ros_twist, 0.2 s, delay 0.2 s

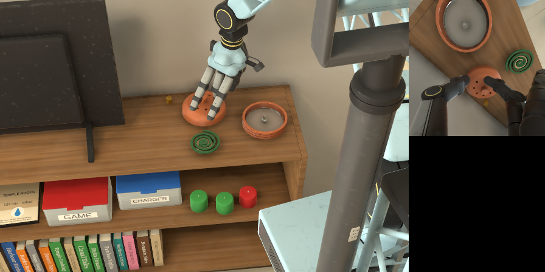R 772 94 103, 3 7 -100, -60 80 4, 29, tips 0 -27 176, 30 123 158, 0 25 178, -30 122 160. Base. Camera -493 527 1358, 65 -19 -73, -30 -95 -2

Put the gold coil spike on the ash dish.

twist: {linear: {x: 0.142, y: 0.194, z: -0.004}, angular: {x: 0.07, y: -0.18, z: -0.66}}
gripper: {position: 0.029}
thumb: {thumb_x: 0.000, thumb_y: 0.000, thumb_z: 0.000}
index: {index_x: 0.000, index_y: 0.005, index_z: -0.005}
middle: {middle_x: 0.000, middle_y: 0.000, middle_z: 0.000}
ring: {ring_x: 0.000, ring_y: 0.000, ring_z: 0.000}
cmd_vel: {linear: {x: 0.000, y: 0.000}, angular: {z: 0.00}}
